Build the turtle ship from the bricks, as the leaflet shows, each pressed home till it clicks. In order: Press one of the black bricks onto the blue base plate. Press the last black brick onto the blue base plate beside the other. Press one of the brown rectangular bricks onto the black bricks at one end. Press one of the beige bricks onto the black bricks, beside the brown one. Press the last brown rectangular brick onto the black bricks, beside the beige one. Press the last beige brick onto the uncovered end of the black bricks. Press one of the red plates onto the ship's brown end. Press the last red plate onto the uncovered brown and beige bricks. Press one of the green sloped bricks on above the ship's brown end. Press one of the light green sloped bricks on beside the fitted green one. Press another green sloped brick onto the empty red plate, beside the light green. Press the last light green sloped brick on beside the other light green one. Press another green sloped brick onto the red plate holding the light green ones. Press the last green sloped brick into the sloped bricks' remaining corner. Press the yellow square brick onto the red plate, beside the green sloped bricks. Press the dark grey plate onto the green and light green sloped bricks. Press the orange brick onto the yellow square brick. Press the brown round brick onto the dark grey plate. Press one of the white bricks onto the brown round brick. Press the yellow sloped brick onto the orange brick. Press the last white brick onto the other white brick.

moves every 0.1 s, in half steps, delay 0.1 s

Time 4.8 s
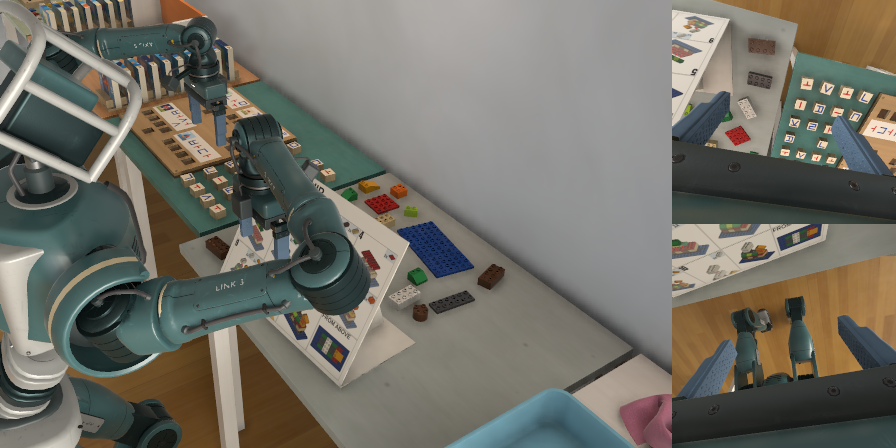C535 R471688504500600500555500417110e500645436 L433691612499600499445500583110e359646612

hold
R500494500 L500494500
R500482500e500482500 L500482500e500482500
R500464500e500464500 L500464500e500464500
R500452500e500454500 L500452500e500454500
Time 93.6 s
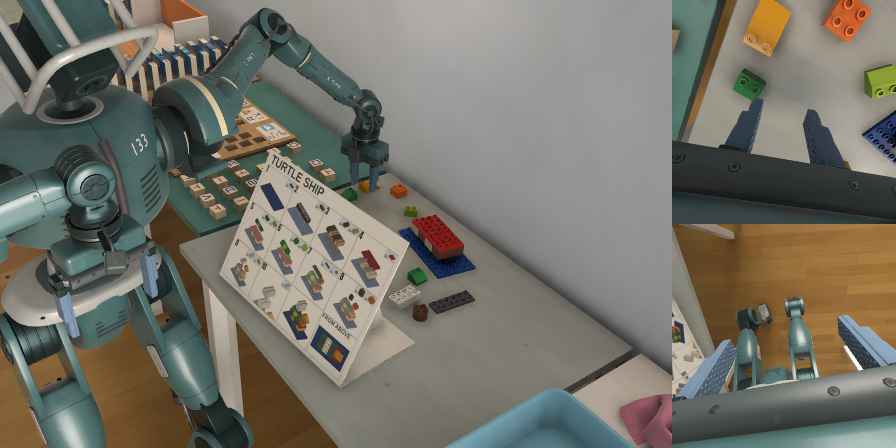C535 R425671446500600500428500431110e363628406 L517745648500600499573499432045e464640630

L466524534501548502500e477524510
L486520517501528502500
L495514507500512500500
L500508500500504500500
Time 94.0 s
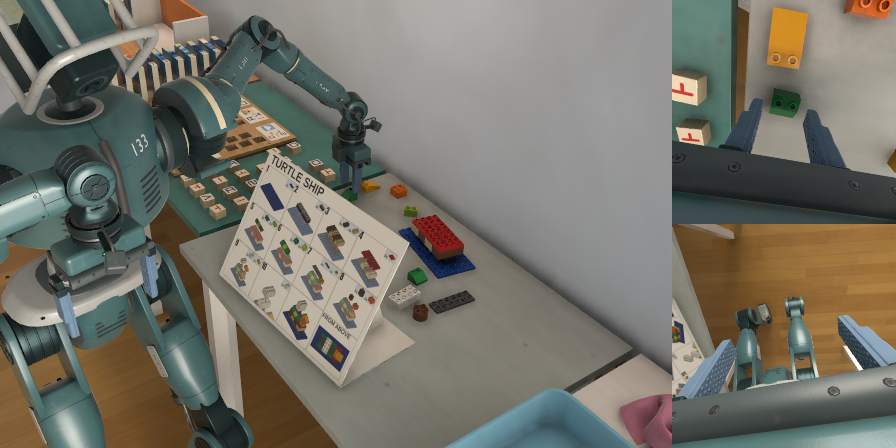C535 R425671446500600500427500431110e363628406 L511749654500600500550500413045e458645633

hold
hold
hold
L500510500
L502520499
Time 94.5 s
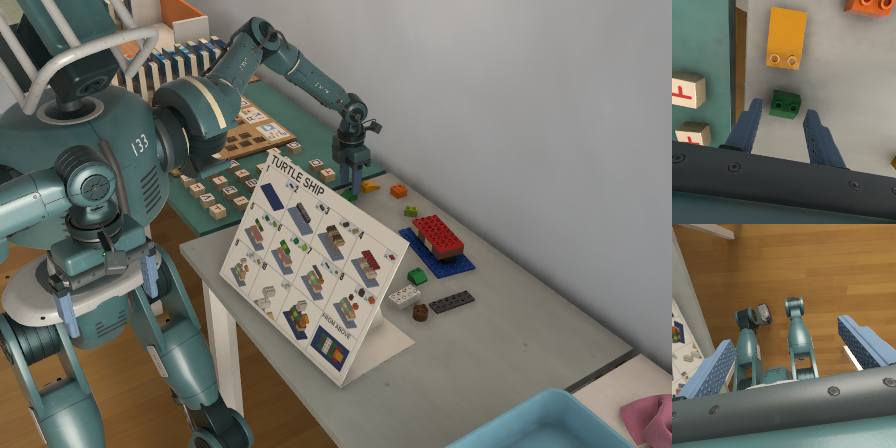C535 R425671446500600500428500431110e363628406 L511750654500600500549500413045e458646633

L502522499
L499518498
L500514500
L500510500
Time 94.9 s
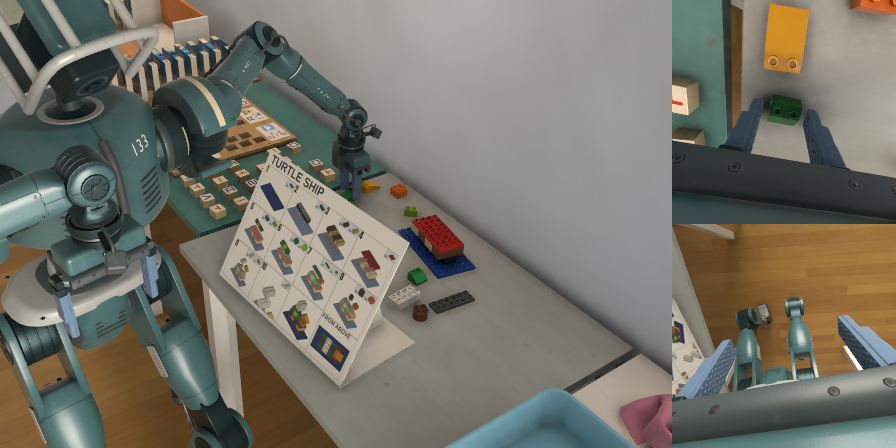C535 R425671446500600500428500431110e363628406 L511754654500600500549500413045e460648633

hold
L500502500
L500500500500498500473
hold
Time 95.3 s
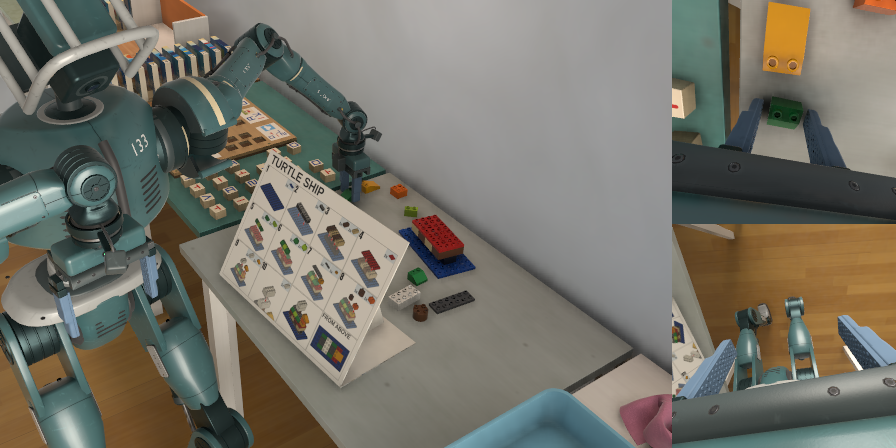C535 R425671446500600500428500431110e363628406 L511755654500600500549500413045e460649633

hold
hold
hold
hold
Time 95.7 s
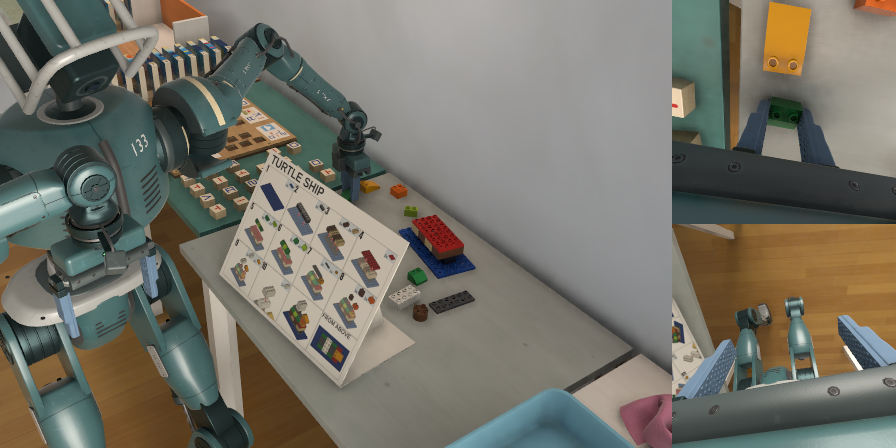C535 R425671446500600500428500431110e363628406 L511755654500600500550500413030e460649633

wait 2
L503488495
L511476485500502500500
L531468460
L551464434500502500500e525472489
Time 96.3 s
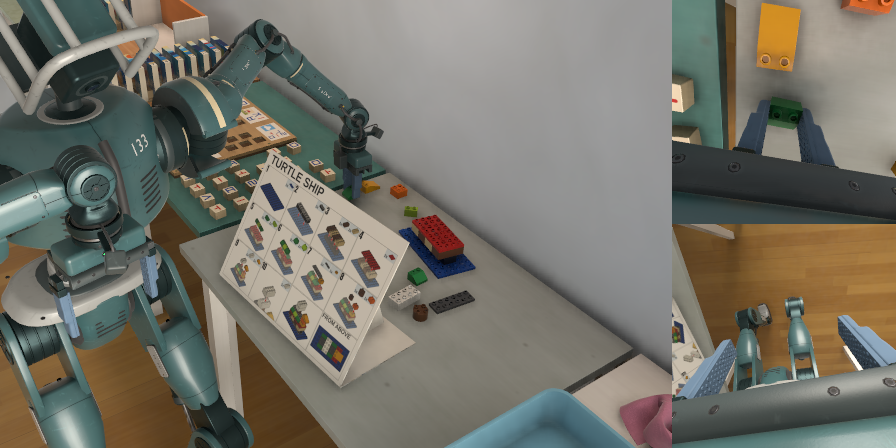C535 R425671446500600500428500431110e363628406 L514751650500600500549500413030e461645632

L567462413500504500500e537474484
L572460403500506500500e541482483
L575458398500506500500e542488482
L577456396500504500500e544494480
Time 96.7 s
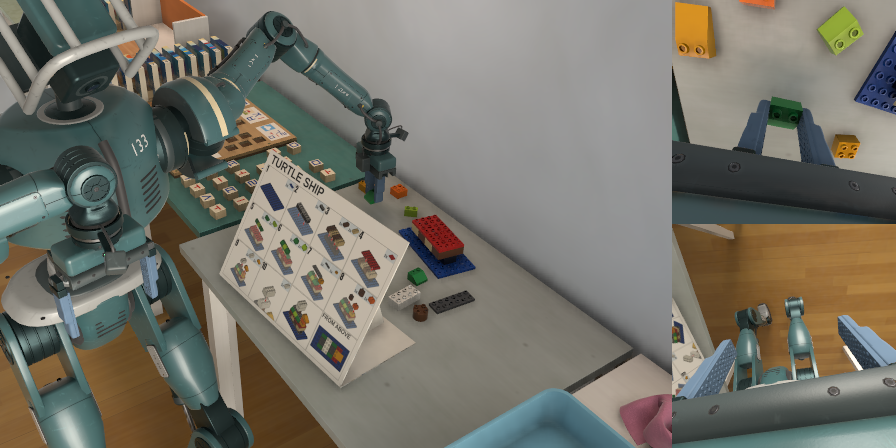C535 R425671446500600500428500431110e363628406 L527743633500600500546500411030e467642629

L577458399500504500500e550504478
L577462399500506500500e551514477
L575470400499506498500e554522474
L574482402499504498500e560534469
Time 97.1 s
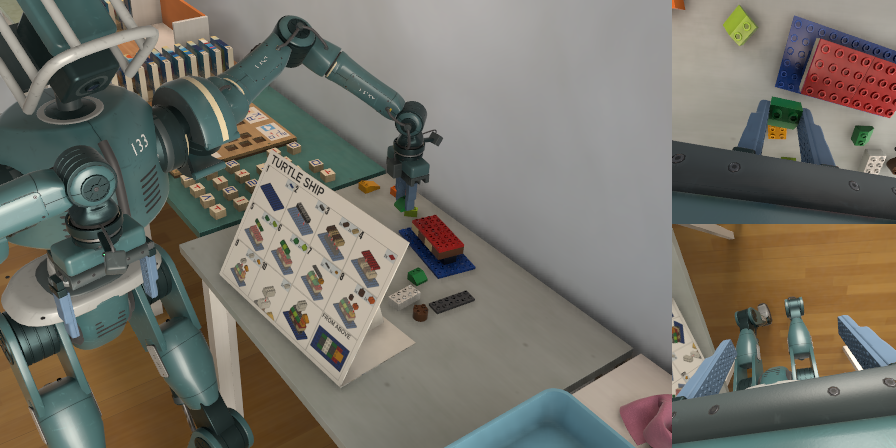C535 R425671446500600500428500431110e363628406 L545734608500600500543500410030e481643623

L572498406500504500500
L567512410500504500500
L550522433500504500500
L531524457499504498500
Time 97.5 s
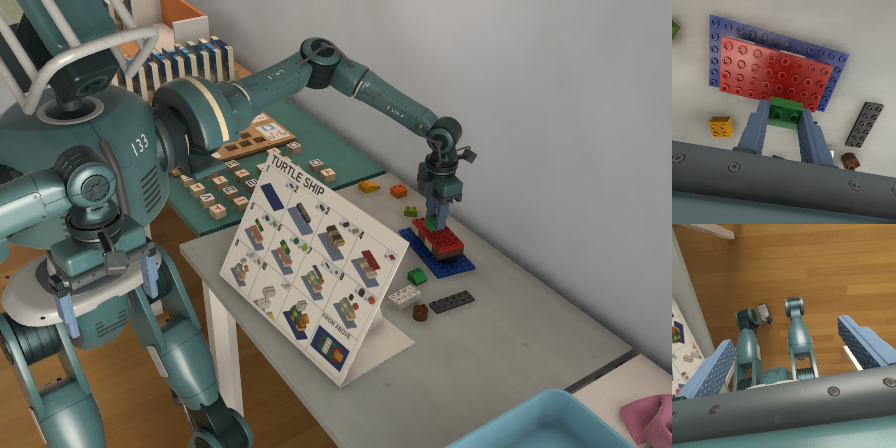C535 R425671446500600500428500431110e363628406 L558735591499600500540500408030e492650616

L517520480
L508516493
hold
hold
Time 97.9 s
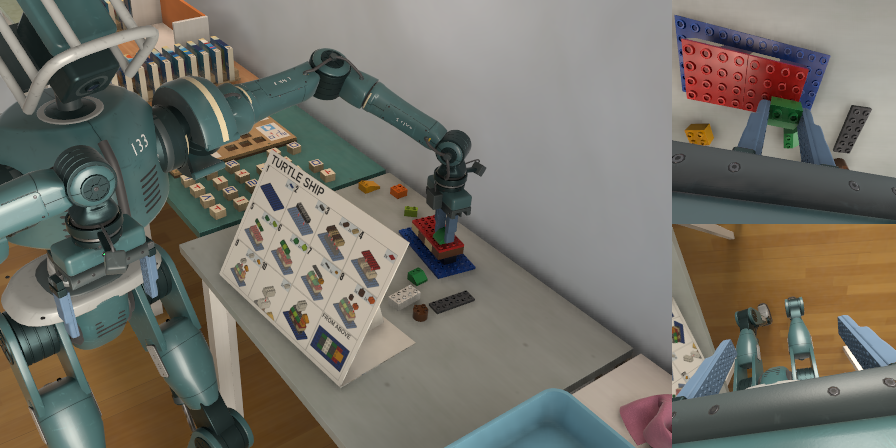C535 R425671446500600500428500431110e363628406 L561739587500600500539500408030e497654612

hold
L501502502
L504506502501502502500
L503510500
L499512498
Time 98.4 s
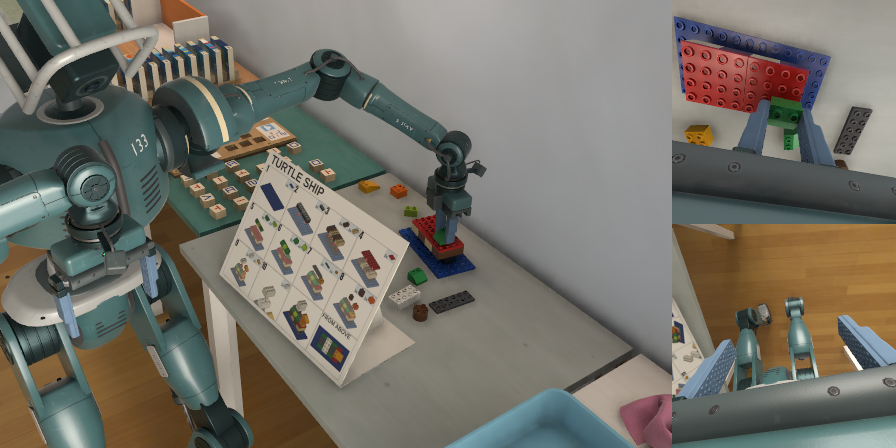C535 R425671446500600500428500431110e363628406 L562740588500600500539500408030e497655611

L496510498
L497508497
L499510498
L500514500
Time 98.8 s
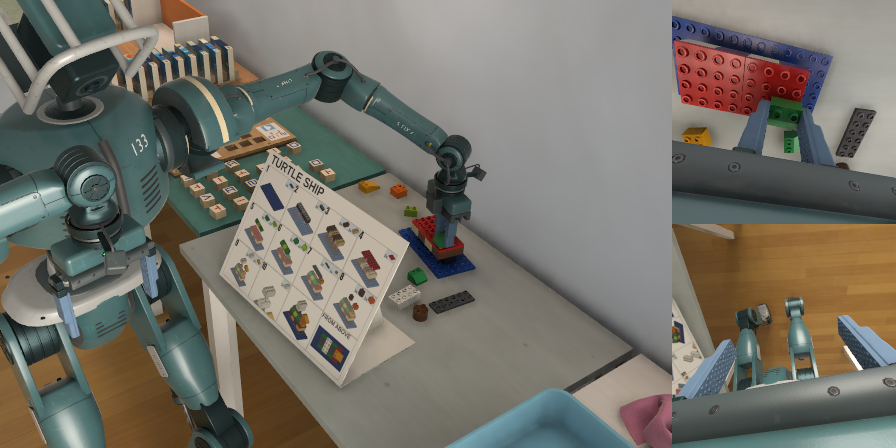C535 R425671446500600500428500431110e363628406 L561742587500600500538500408030e498655611

L500520500
L500526500
L500530500
L500534500
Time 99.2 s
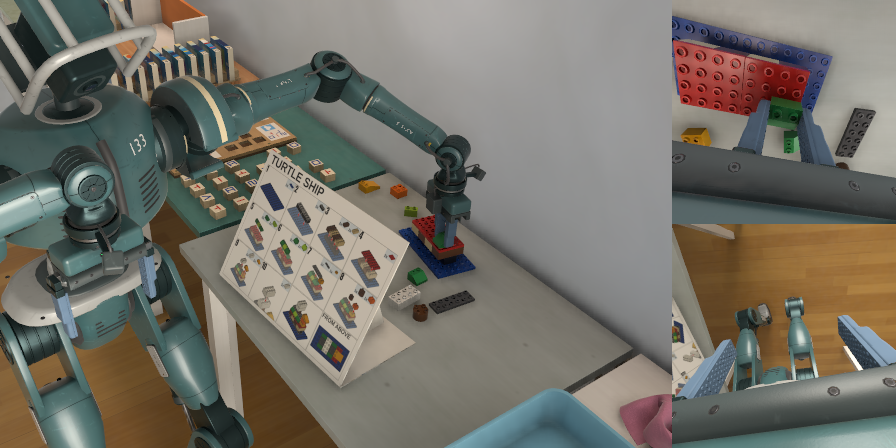C535 R424671446501600500428500431110e363628406 L561742587500600500538500408030e498656611

hold
hold
L500514500500500500500
L500498500
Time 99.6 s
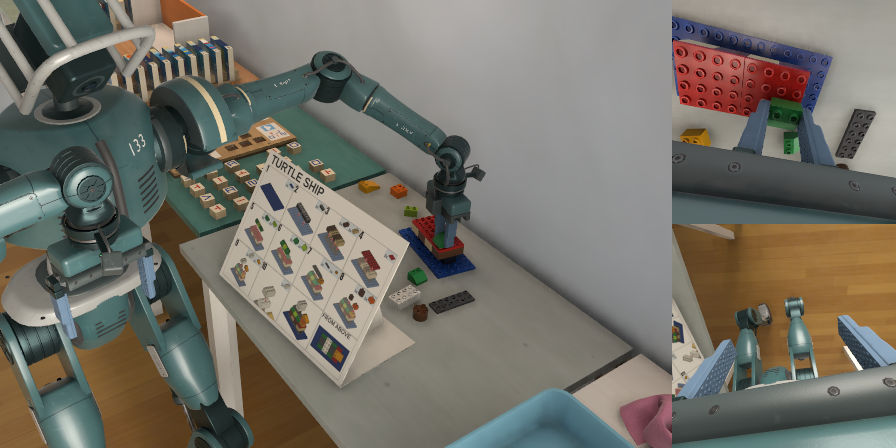C535 R424671446501600500428500431110e363628406 L561742587501600500539500408030e498656611

L500494500502500499500
L503494500
L502498499
L499504498
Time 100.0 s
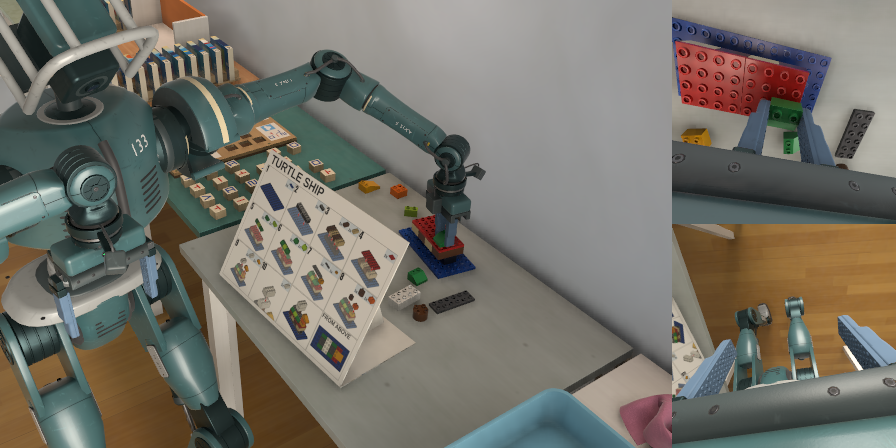C535 R425671446500600500428500431110e363628406 L562741587501600501539500408030e497655611

L496506498
L497506500
L500510500
L500514500
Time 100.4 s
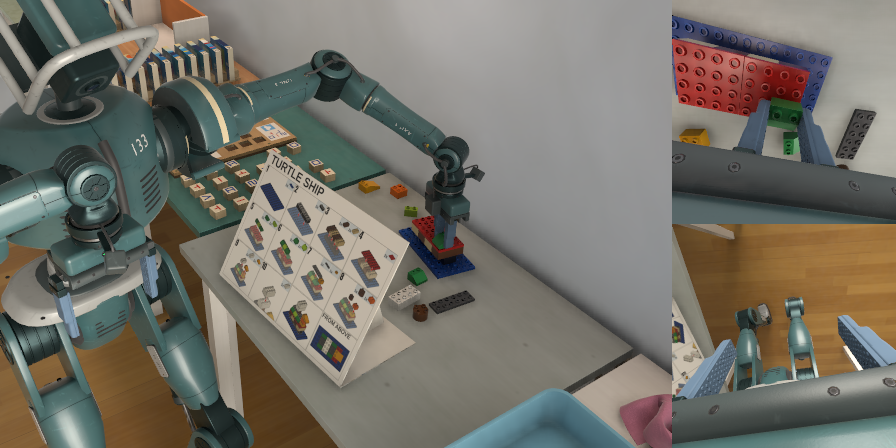C535 R425671446500600500428500431110e363628406 L561742587501600501539500408030e497655611

L500520500502500499500
L500524500
L500524500
L500528500
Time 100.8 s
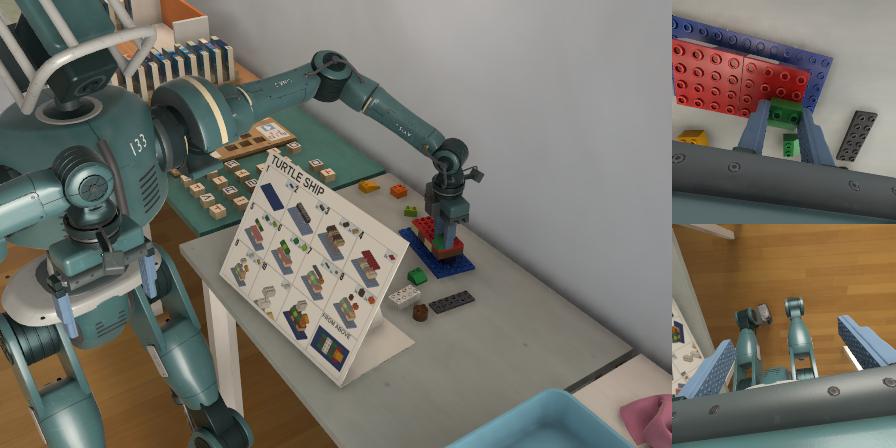C535 R424671446500600500428500431110e363628406 L561743587502600501539500408030e498655611

hold
hold
L500516500
L500506500
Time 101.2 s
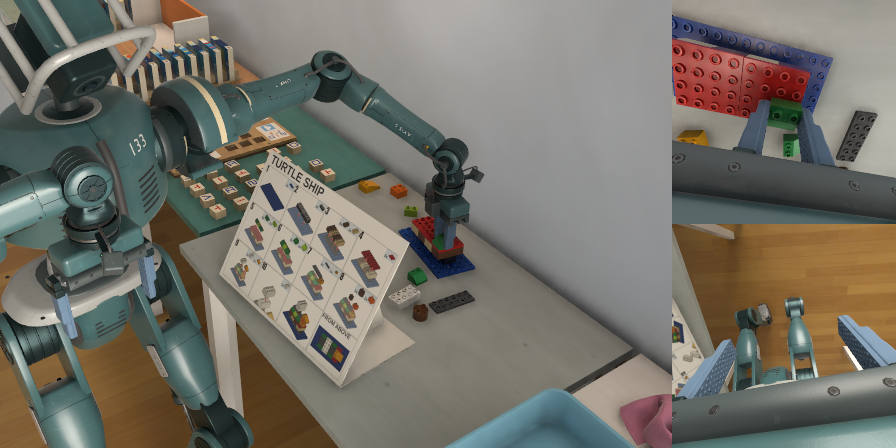C535 R424671446501600500428500431110e363628406 L561743587502600501539500408030e498655611

L500502500
L500500500500500500510
L500500500500500500509
hold
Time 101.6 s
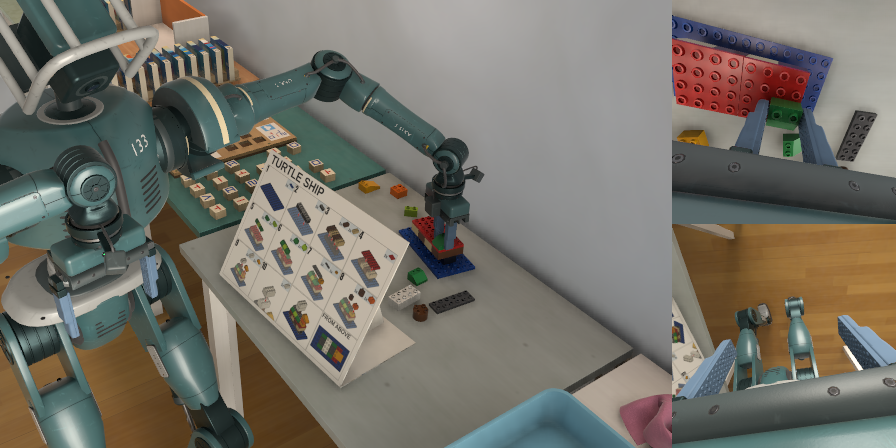C535 R425671446500600500428500431110e363628406 L561743587502600501539500408038e497655611

hold
L500498500
L500486500
L498472501500502500500
L487460501500508500500
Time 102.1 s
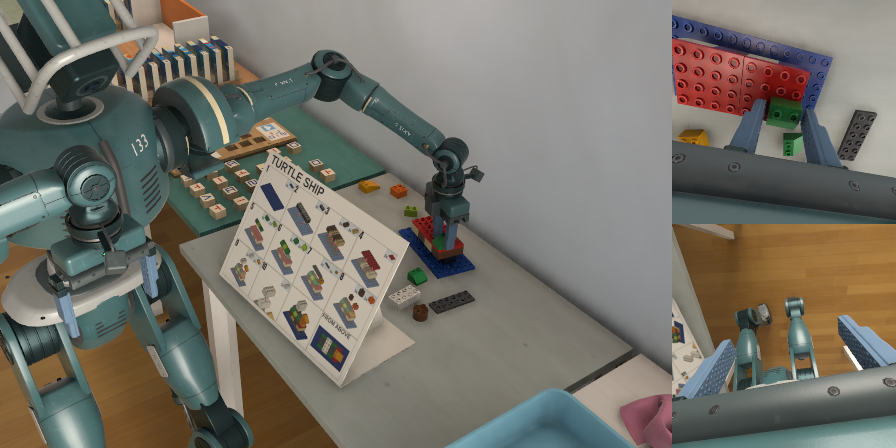C535 R425671446500600500428500431110e363628406 L561741587502600501539500408039e496654612

L467456499500518500483
L433464500500538500500e449464542
L405474500500558500500e437460547
L398492498500570503500e441464538
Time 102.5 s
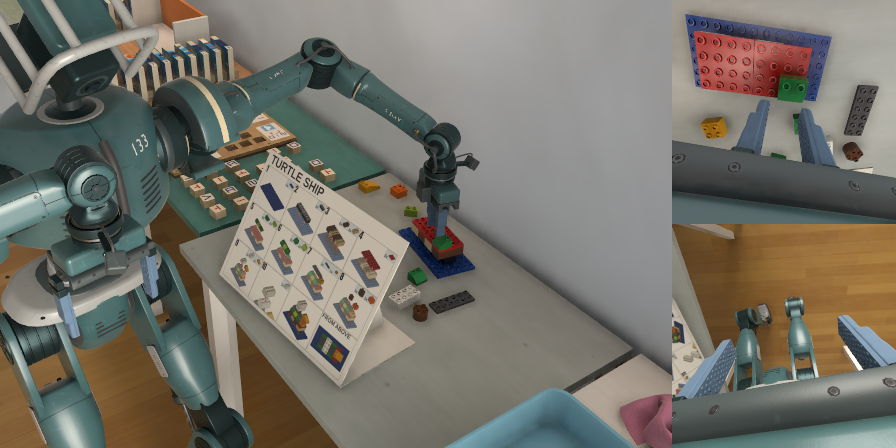C535 R425671446500600500428500431110e363628406 L554734587502600501524500403027e490649617

L401510499500576503500
L404534499501578502500
L401552499501578502500
L404558499500578503500
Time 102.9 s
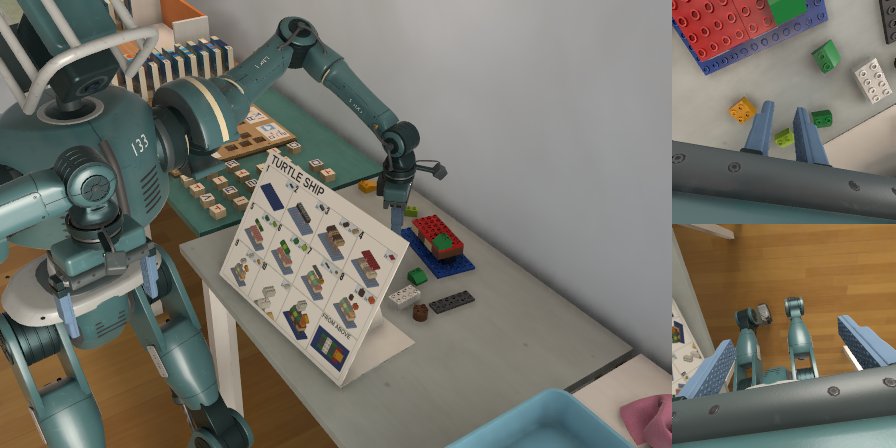C535 R425671446500600500428500431110e363628406 L532735587502600500471501404022e479642624

L412554499500576503500e485488505
L436542500501566502500e494498502
L456532501501554502500
L479522500501532502500
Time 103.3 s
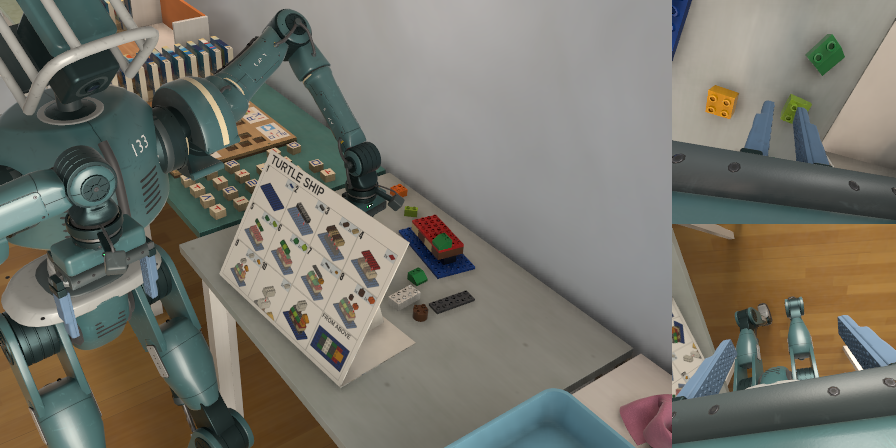C535 R425671446500600500428500431110e363628406 L514746587500600500425500434022e476639625

L492516499500514500500
L500508500500504500500
hold
hold
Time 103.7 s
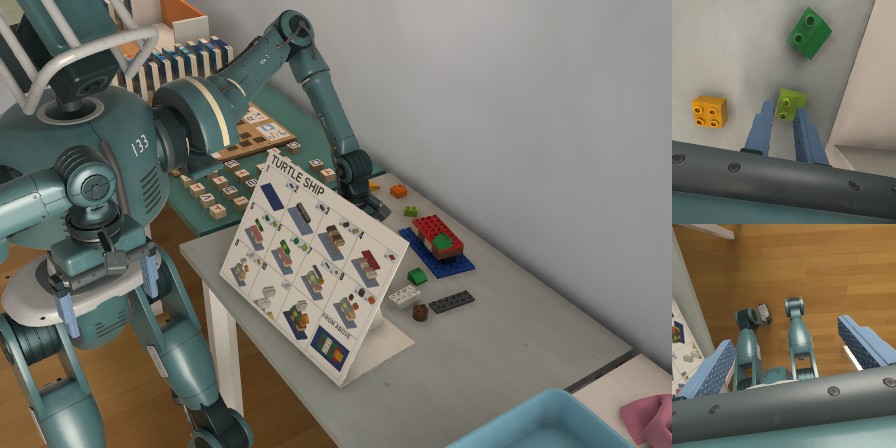C535 R425671446500600500428500431110e363628406 L511750587500600500416500447022e477639624

hold
L499506498
L497512500
L498514501
L500510500
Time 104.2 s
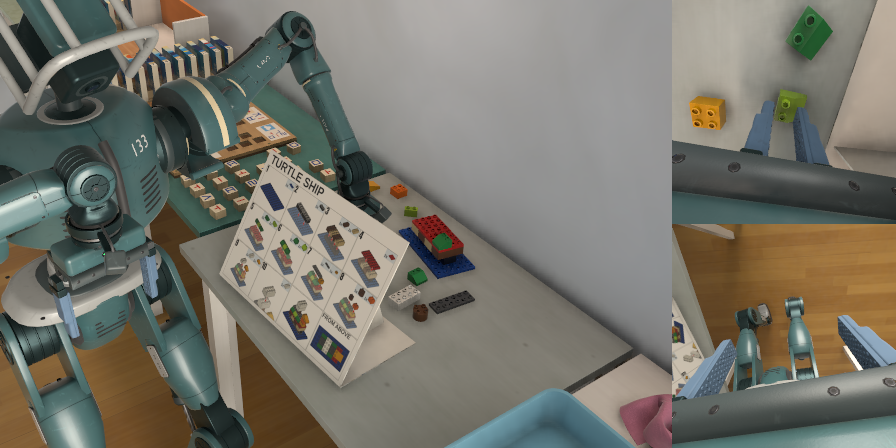C535 R425671446500600500428500431110e363628406 L511751587500600500416500446022e478640624

hold
hold
L500500500500500500477
hold
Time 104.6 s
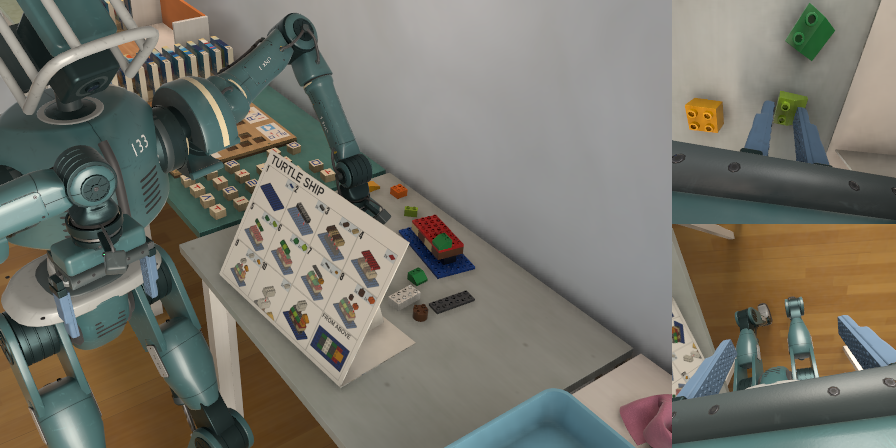C535 R425671446500600500428500431110e363628406 L511752587500600500416500446022e479640624

hold
hold
hold
hold
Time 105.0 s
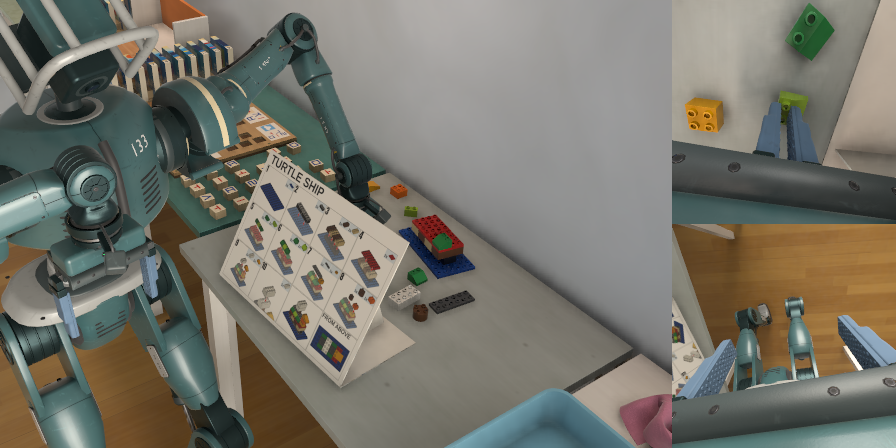C535 R425671446500600500428500431110e363628406 L511752587500600500416500446008e479640624

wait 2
L504490502
L513474502500502500500
L535454507500504500500
L557440511500504500500
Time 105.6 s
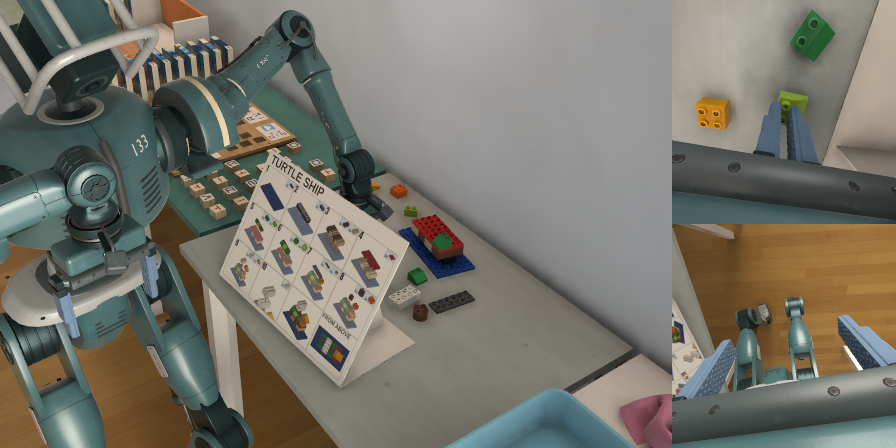C535 R425671446500600500428500431110e363628406 L514747587500600500415500447008e476639625

L576428514500506500500
L581420514500508500500e495506504
L578422514500508500500e504514502
L574432512500508500500
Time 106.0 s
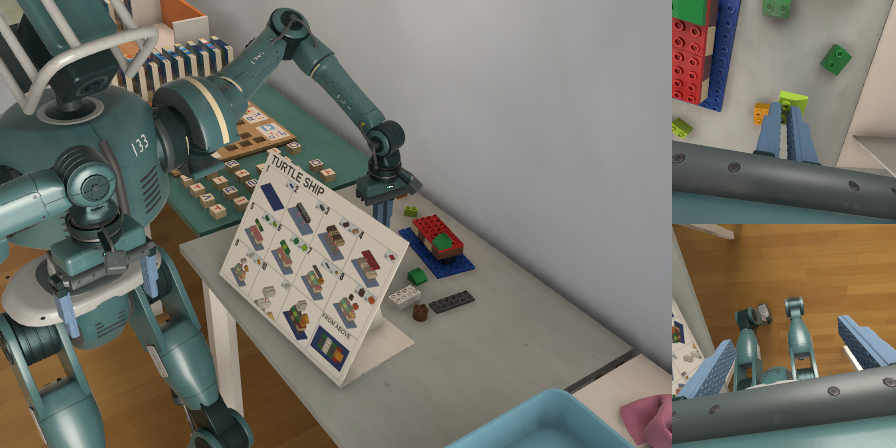C535 R425671446500600500428500431110e363628406 L531730590500600500412500452008e475639625

L577462513500508500500
L583492513500508500500
L590512515500510500500
L587518515502508499500
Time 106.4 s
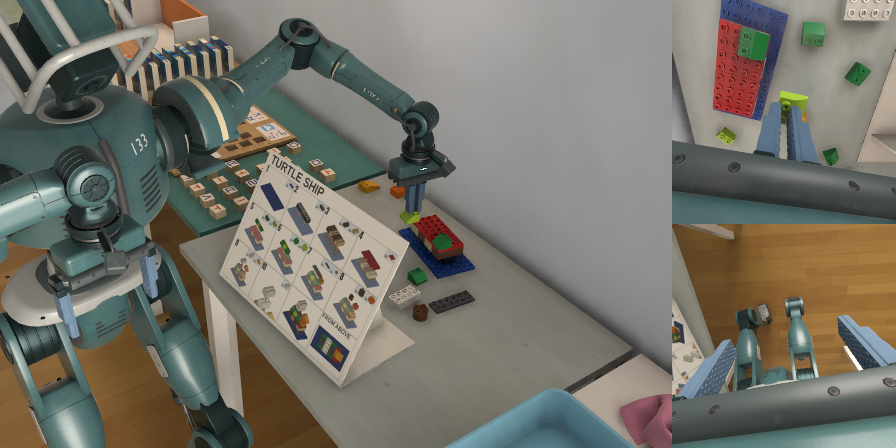C535 R425671446500600500427500431110e363628406 L546726593499600499410499457008e481643623

L564522513502506499500
L542524509502506499500
L520520504
L507514502
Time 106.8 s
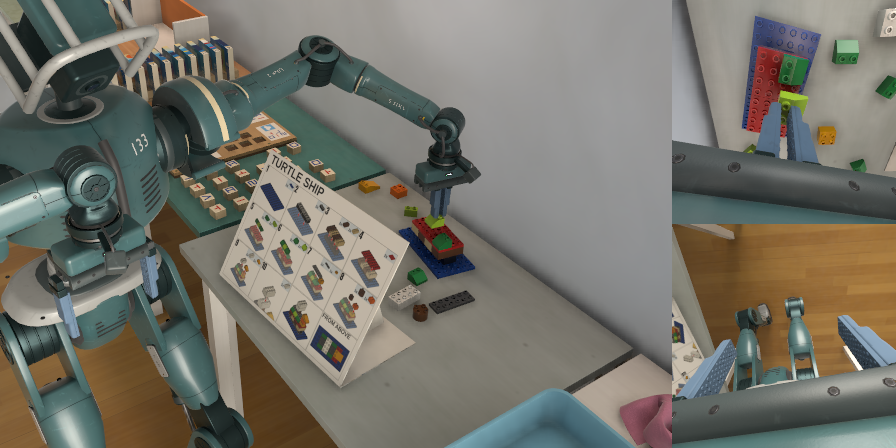C535 R425671446500600500428500431110e363628406 L559731595499600500408499461008e491649617

hold
L500502500
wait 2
L500504500
L501508502
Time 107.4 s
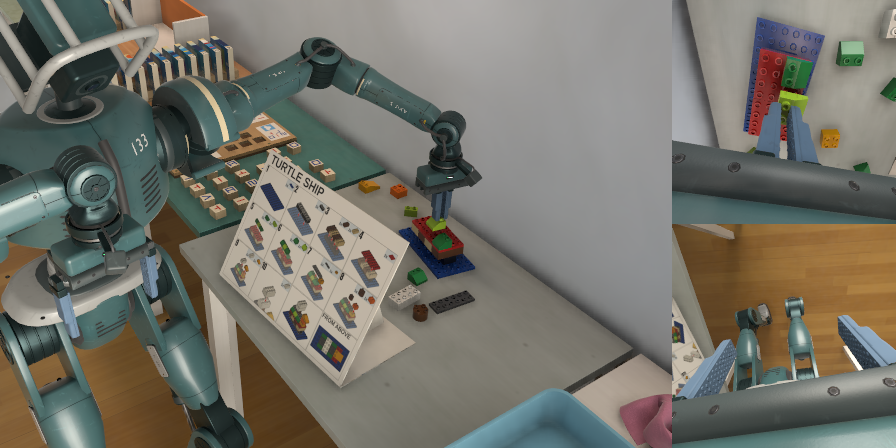C535 R425671446500600500427500431110e363628406 L559732595500600500408500461008e492650616

L501516502
L500522500
L500524500
L500520500
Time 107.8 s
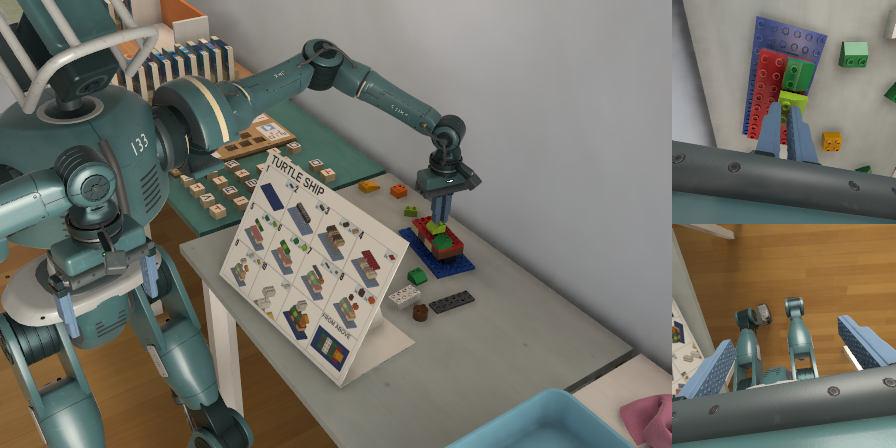C535 R425671446500600500428500431110e363628406 L559735595500600500408500461008e493651615

L502512499
L500506497
L500504497
hold
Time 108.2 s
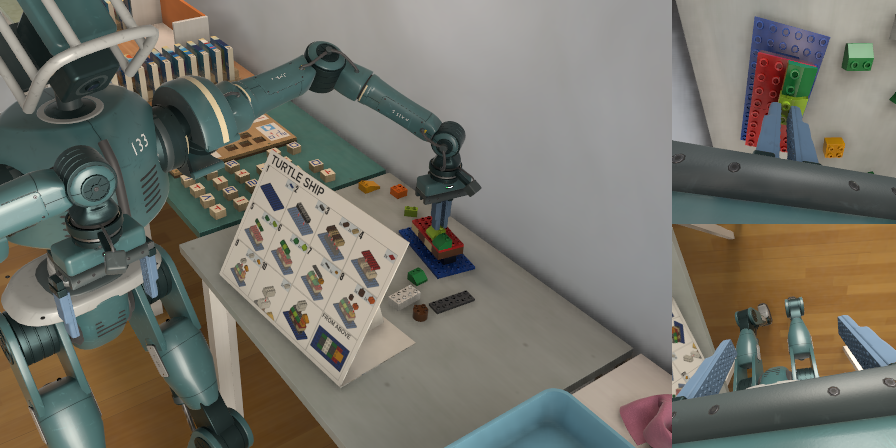C535 R425671446500600500428500431110e363628406 L559738595500600500408500461008e494652614

L500504500
L500506500
L500510500
L500514500
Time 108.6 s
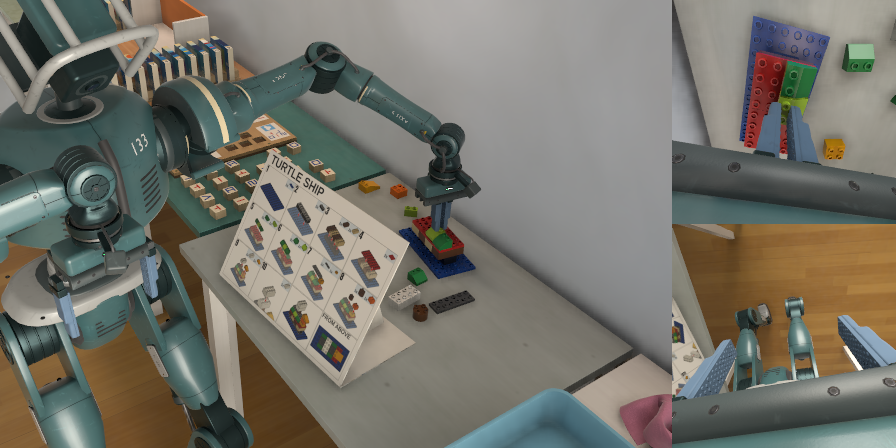C535 R425671446500600500428500431110e363628406 L559739595500600500408500461008e494652614

L500520500
L499524498
L499524498
L500528500
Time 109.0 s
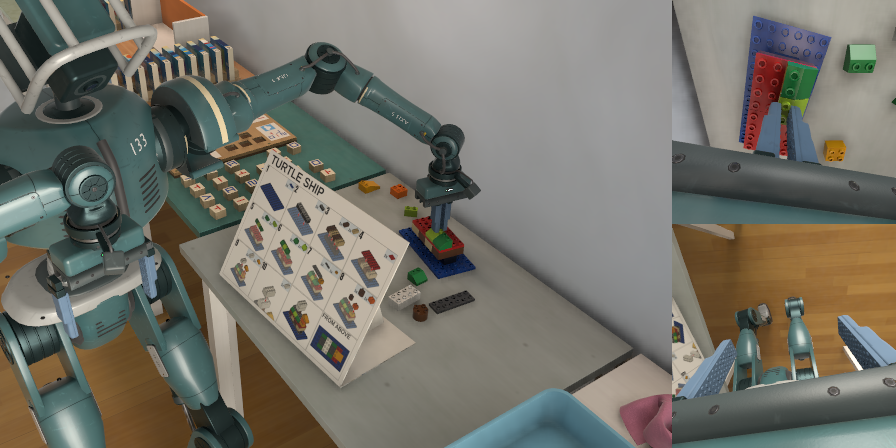C535 R424671446500600500428500431110e363628406 L559740595501600500408501461008e495652614

L500528500
hold
hold
L500516500
L500506500
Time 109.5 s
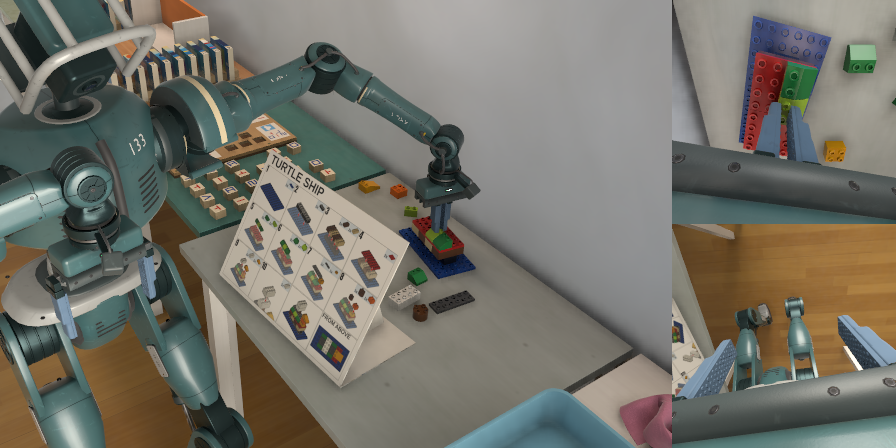C535 R424671446501600500428500431110e363628406 L559740595501600500408501461008e495652614

L500502500
L500500500501500502510
L500500500500500500509
hold
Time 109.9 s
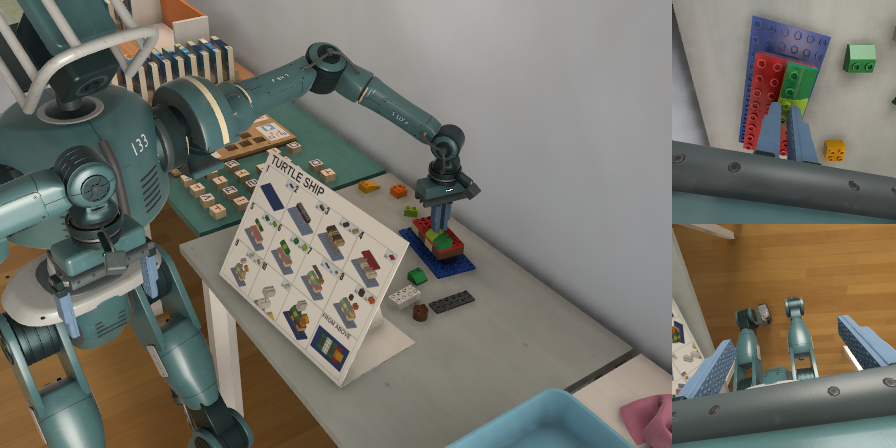C535 R425671446500600500428500431110e363628406 L559740595500600500408500461012e494652614

hold
L499498498
L496486501
L488472505500498500505
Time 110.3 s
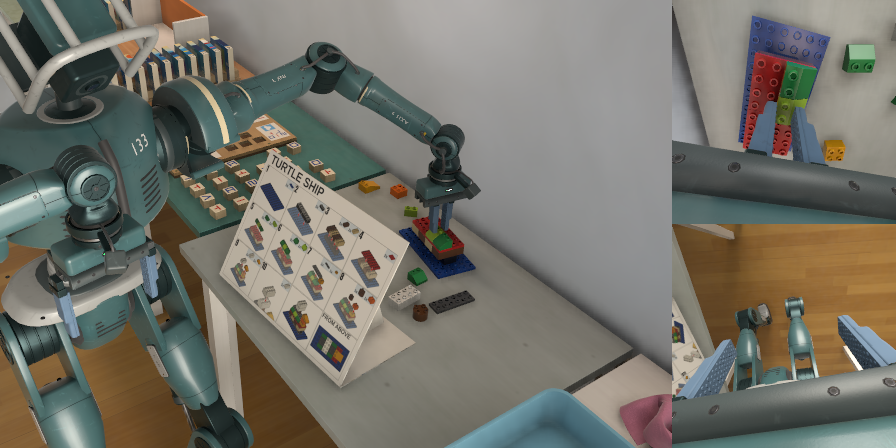C535 R425671446500600500428500431110e363628406 L559739595500600500408500461017e494652614

L460466511500490500500e462476530
L426470519500482500500
L399480527500474500500
L382492531500468500500
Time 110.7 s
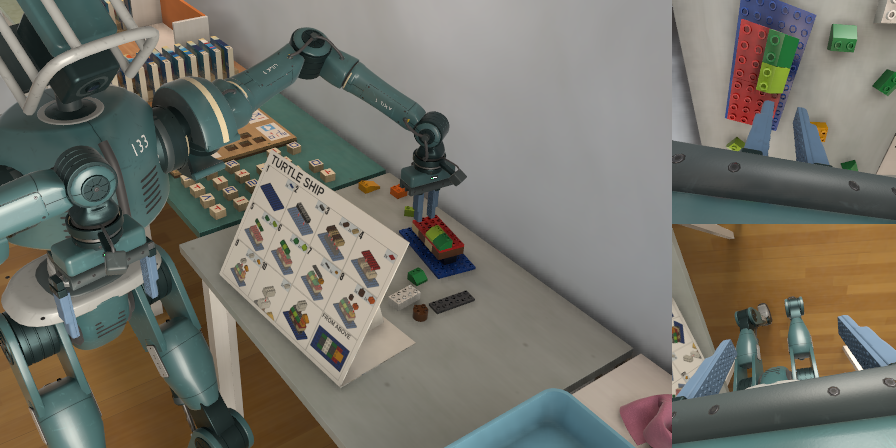C535 R425671446500600500428500431110e363628406 L548733598500600500412500453022e486646620

L377514532498466501500
L379534531498466501500e432460522
L379544531498466501500e439468516
L379546531500466500500e447468509
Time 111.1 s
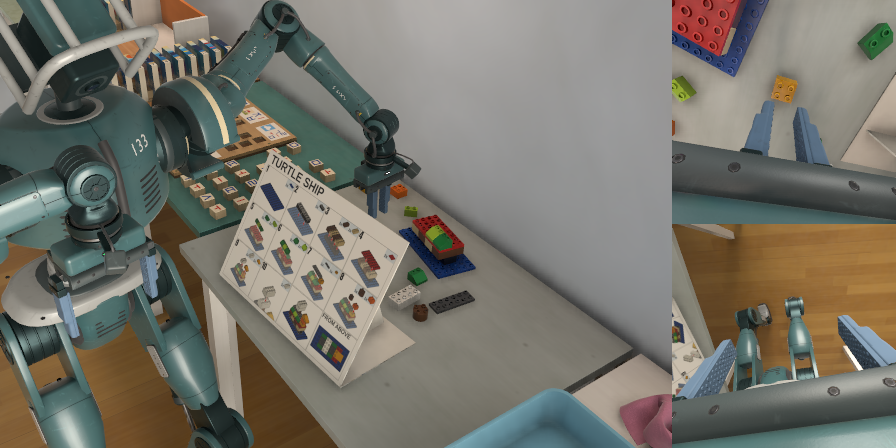C535 R425671446500600500428500431110e363628406 L519738605500600500429500430022e467633627

L384544532501466502500e456472504
L396540527498468501500
L421534521498472501500
L448526513500476500500
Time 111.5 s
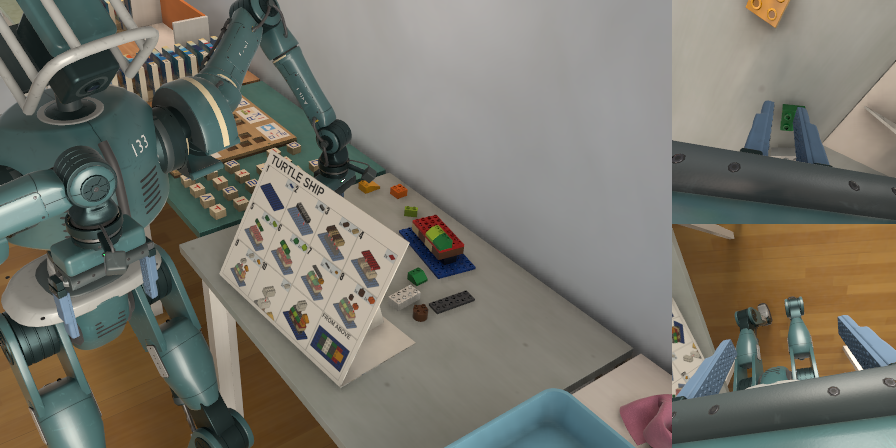C535 R425671446500600500427500431110e363628406 L498746611500600500445500416022e460629628

L474522507500486500500
L490516504501494502500
L498510501
L501504502500500500500
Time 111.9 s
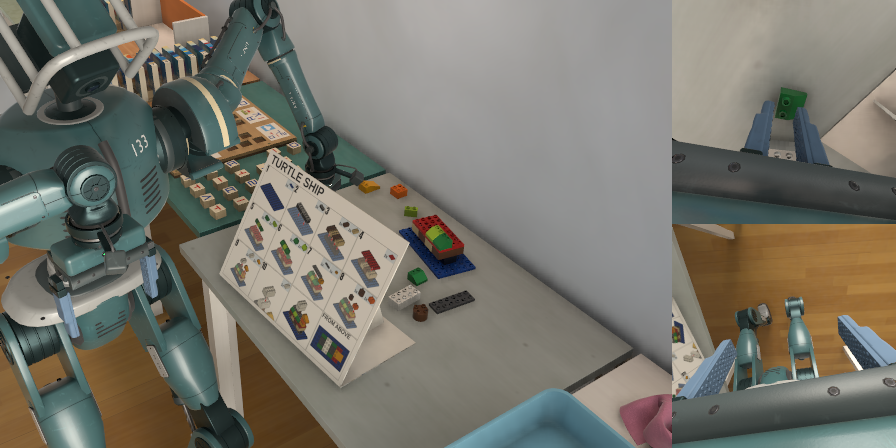C535 R425671446500600500428500431110e363628406 L493750612500600500453500412022e460629628

hold
hold
L500504497
L500510497
